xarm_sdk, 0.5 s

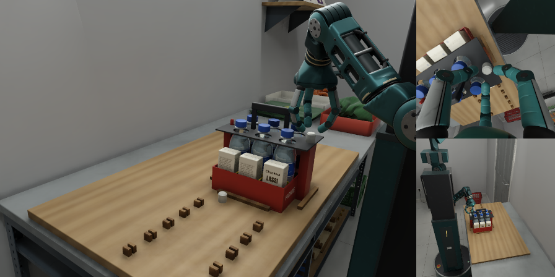R -62 -261 221, -2 3 -100, 85 53 0, 34, tips 0 -25 152, 22 13 152, -22 13 152. Base. Camera 689 -18 434, -76 -56 -32, -60 80 3
arm.set_servo_cartesian([-62.4, -260.6, 220.9, 179.9, -2.1, 122.1])
arm.set_gripper_position(196)
arm.move_thumb(0.0, -24.8, 152.2)
arm.move_index(22.4, 13.0, 152.3)
arm.move_middle(-22.0, 12.7, 151.9)
base.move(0.0, 0.0, 0.0)

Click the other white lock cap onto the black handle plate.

arm.set_servo_cartesian([-0.1, -321.7, 243.8, 188.4, -1.8, 130.5])
arm.set_gripper_position(197)
arm.move_thumb(0.0, -24.9, 152.2)
arm.move_index(23.0, 13.4, 152.0)
arm.move_middle(-22.4, 12.5, 152.0)
base.move(0.1, 0.0, 0.0)
